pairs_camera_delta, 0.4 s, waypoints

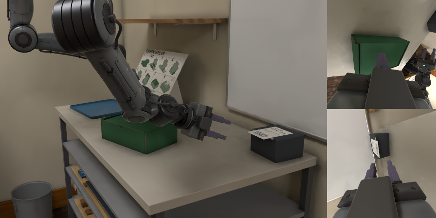R 172 57 999, 83 26 49, -30 96 0, 34. L -103 -18 1270, 39 91 -13, 61 -36 -70, 0. Base. Camera 422, -1 -97 -25

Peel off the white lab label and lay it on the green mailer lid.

R: position x=+72 y=+18 z=+25 rotation rx=+3.0 ry=+1.8 rz=+4.8 | L: position x=+0 y=+0 z=+0
